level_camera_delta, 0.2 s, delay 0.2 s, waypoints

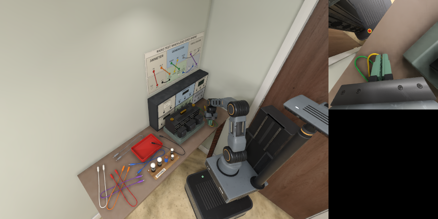R 395 1012 920, -1 94 -34, -100 -4 -7, 2. Base. Camera 1039, 1 68 73, 100 -1 0

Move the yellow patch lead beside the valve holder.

R509440473515520519498 B500500500
